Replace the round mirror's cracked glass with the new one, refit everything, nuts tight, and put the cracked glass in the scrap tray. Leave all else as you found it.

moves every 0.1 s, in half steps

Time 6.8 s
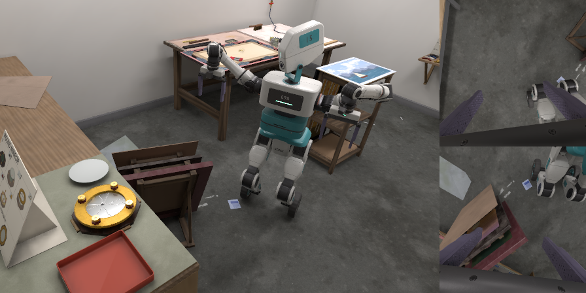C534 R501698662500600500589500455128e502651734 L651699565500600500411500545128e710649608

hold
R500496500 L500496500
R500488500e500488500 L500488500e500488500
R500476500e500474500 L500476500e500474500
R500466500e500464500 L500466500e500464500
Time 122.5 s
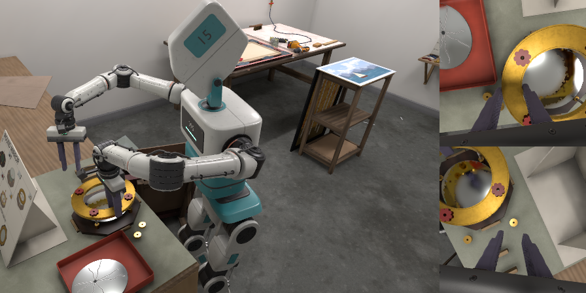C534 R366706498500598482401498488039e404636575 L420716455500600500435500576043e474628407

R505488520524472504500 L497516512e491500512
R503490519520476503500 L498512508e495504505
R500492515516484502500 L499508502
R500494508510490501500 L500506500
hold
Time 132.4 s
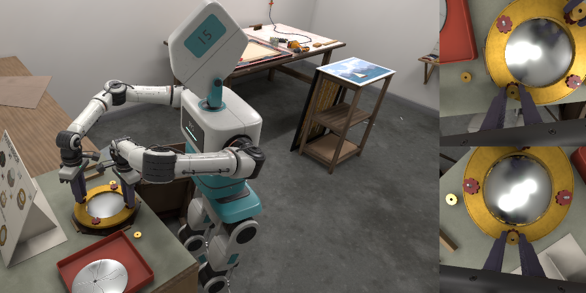C534 R381723476500600500479500402025e403643547 L427723472500600500441500581025e468629415

R499502502498612499500 L500502500498612499500
R499502502498610499500 L500502500498612499500
R499502502500610500500 L500502500499610498500e499514498
R499502502500612500500 L500502500499610498500
R499502502500612500500e501492496 L500502500498610499500
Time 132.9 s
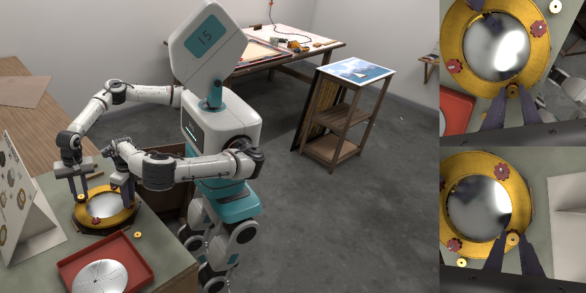C534 R381723476500600500404500471025e403642547 L427723472500600500542500591025e468633414

R499502502501610498500 L500502500500610500500
R499502502500610500500 L499502502500612500500e498510499
R499502502500610500500 L499502502498612499500
R499502502501610498500e503488497 L499502502500610500500
R499502502500612500500 L499502502500610500500
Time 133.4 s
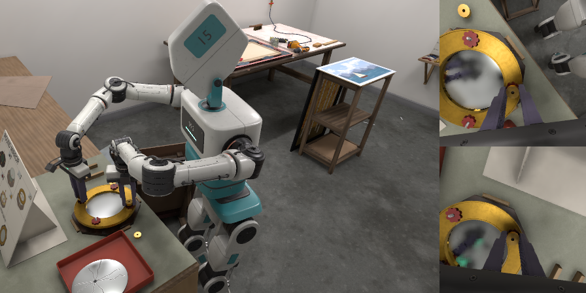C534 R381723476500600500420500561025e404639546 L427723472500600499598500518025e468637413

R499502502500612500500 L499502502500612500500e498508501
R499502502500610500500 L499502502501612498500
R500502500500610500500 L499502502501610498500
R500502500501610498500 L502502501501610498500e498508501
R500502500498612499500 L502502501501612498500
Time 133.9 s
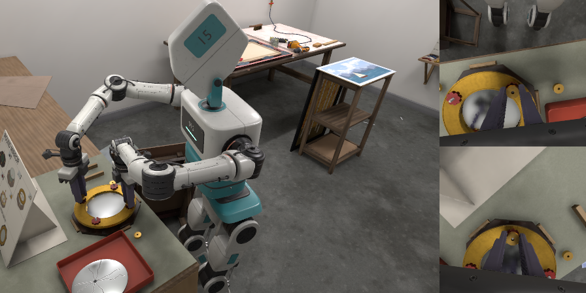C534 R381724476500600500525500597025e404636545 L427723472500600499555500417025e468639412

R500502500500612500500 L502502501501612498500
R500502500500610500500e506484493 L502502501499610498500e498508501
R500502500500610500500 L502502501499610498500
R500502500500602500500 L502502501501604498500e501506498
R500502500500564500500 L502502501500564500500
